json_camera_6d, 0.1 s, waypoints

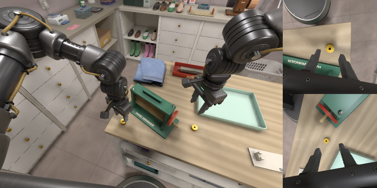R 225 46 494, 0 65 76, -29 -73 62, 47. L -94 105 588, 0 65 76, -77 -48 41, 47. Base. Camera 589, 0 -65 -76
{"right": {"position": [0.225, 0.046, 0.494], "rotation": [-0.957, 0.217, -0.190, -0.288, -0.731, 0.619], "gripper": 0.047}, "left": {"position": [-0.094, 0.105, 0.588], "rotation": [-0.636, 0.585, -0.503, -0.772, -0.483, 0.413], "gripper": 0.047}, "base": [0.000, 0.000, 0.000]}

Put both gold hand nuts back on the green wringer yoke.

{"right": {"position": [0.252, 0.098, 0.537], "rotation": [-0.785, 0.474, -0.399, -0.619, -0.598, 0.509], "gripper": 0.047}, "left": {"position": [-0.095, 0.104, 0.589], "rotation": [-0.636, 0.585, -0.504, -0.772, -0.483, 0.413], "gripper": 0.047}, "base": [0.000, 0.000, 0.000]}
